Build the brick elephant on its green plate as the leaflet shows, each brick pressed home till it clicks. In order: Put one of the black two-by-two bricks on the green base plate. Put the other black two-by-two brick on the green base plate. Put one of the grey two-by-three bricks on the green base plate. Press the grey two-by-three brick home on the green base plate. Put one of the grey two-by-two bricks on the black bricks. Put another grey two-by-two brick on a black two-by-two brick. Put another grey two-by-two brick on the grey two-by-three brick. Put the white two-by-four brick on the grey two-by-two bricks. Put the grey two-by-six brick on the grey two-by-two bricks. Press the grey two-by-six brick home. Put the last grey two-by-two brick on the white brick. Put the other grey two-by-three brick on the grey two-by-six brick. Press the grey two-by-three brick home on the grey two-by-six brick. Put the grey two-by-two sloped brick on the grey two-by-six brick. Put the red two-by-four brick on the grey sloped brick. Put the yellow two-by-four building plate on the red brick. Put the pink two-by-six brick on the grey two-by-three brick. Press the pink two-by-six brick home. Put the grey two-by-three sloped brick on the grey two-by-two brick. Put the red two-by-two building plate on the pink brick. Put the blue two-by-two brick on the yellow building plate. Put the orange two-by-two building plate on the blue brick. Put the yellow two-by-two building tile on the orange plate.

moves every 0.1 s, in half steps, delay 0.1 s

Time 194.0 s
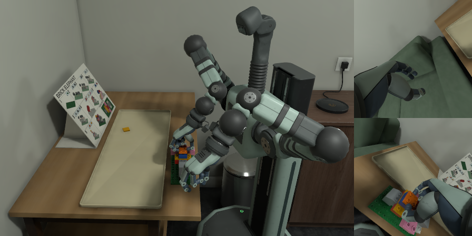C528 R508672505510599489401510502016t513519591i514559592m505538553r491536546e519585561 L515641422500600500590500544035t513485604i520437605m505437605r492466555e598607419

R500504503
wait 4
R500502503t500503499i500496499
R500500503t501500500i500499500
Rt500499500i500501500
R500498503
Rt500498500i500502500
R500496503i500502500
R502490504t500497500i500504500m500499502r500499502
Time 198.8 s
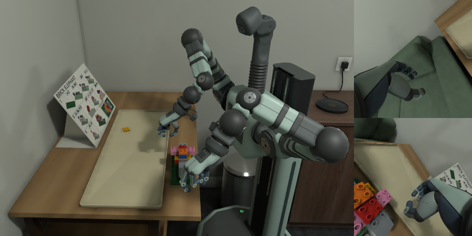C528 R490667526500600500401500489008t514525591i515554592m505537562r492534555e517583580 L515641422500600500590500544035t513485604i520437605m505437605r492466555e598607419

R421500599500488500500t499490500i499510500e473546628
R421500599500490500500t499491501i499509500e484554625
R421500599501490501500t499494500e495562619
R421502599501488501500
R420508597501488501500
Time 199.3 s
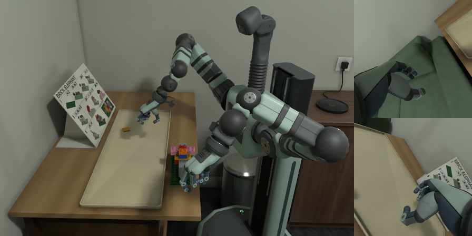C528 R468667552501600500402500479026t513513591i513566592m505537562r492534555e510596615 L515641422500600500590500544035t513485604i520437605m505437605r492466555e598607419

R421520596500488500500
R420542597500488500500
R423560597501488501500
R428574592501488501500
R435578581500488503500
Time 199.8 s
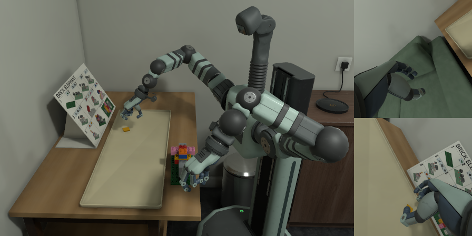C528 R445678579501600500405501468027t513512591i513566592m505537562r492534555e513616636 L515641422500600500590500544035t513485604i520437605m505437605r492466555e598607419

R454570558500492503500
R474554533501496501500
R491534513
R500516503
hold
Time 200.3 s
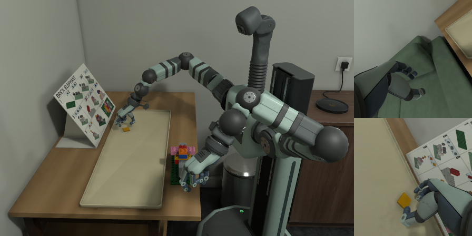C528 R436693590501600500407501463027t513512591i513566592m505537562r492534555e512625639 L515641422500600500590500544035t513485604i520437605m505437605r492466555e598607419

hold
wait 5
R501498499
R503498497
hold
hold
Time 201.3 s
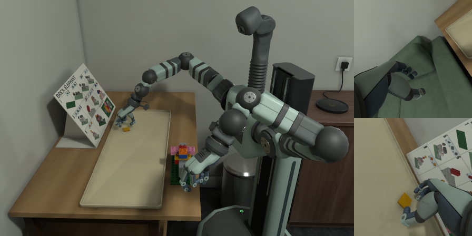C528 R436693590500600500407500463027t513512591i513566592m505537562r492534555e512626639 L515641422500600500590500544035t513485604i520437605m505437605r492466555e598607419

hold
R503506500
R503514500
R503520500
R503518500
R501514501
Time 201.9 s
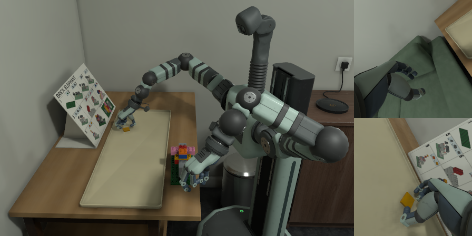C528 R436696589500600500407500463027t513512591i513566592m505537562r492534555e511626639 L515641422500600500590500544035t513485604i520437605m505437605r492466555e598607419

R501510501t500502500i500498500
R501506501t501505500i501495500
R503504500
Ri501495500
R503502500500498500500i500495500
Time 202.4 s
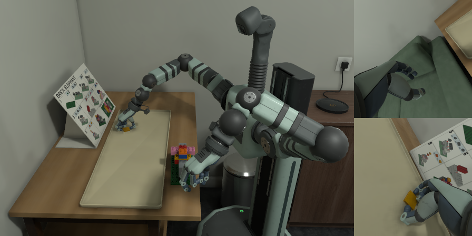C528 R436699589500600500407500463021t514516591i514563592m505537562r492534555e511627639 L515641422500600500590500544035t513485604i520437605m505437605r492466555e598607419

Ri500495500
Rt500502500i500495500
Rt499499500i500499500
Rt500502499i501497499m500500499r500500499
Rt500504498i501495498m500500497r500500498
R501500501t500506498i501494498r500500497
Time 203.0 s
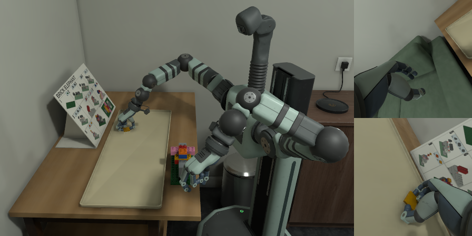C528 R436699589500600500407500463018t514517591i514559591m505537562r492534555e511627639 L515641422500600500590500544035t513485604i520437605m505437605r492466555e598607419

R501496501m500500497
R503490500t501506499i501493499m500500497r500500498
R505482494500502500500i501493498r500500498e501500501
R515472484m500500497r500500498
R533448462500504500500
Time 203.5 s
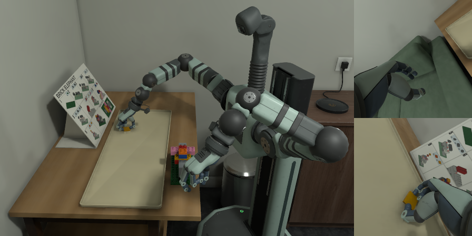C528 R437697589500600500407500463016t514518591i514558592m505537558r492534552e511627639 L515641422500600500590500544035t513485604i520437605m505437605r492466555e598607419

R552420436500508500500m500500498r500500498
R569404417500510500500m500500498r500500498
R579400407500512500500
R582408404500512500500
R582420404500512500500m500501498r500501499
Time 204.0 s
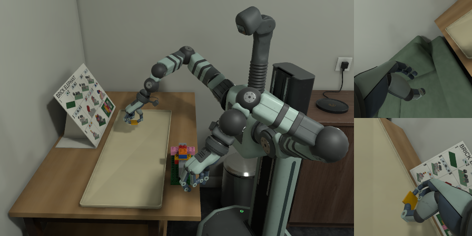C528 R452677571500600500405500470016t515518591i514558591m505537554r492534549e512614634 L515641422500600500590500544035t513485604i520437605m505437605r492466555e598607419

R582448404500512500500e493418411
R582476404499514499500
R580494403499514499500
R582496404499512499500r500501499
R582498404499512499500
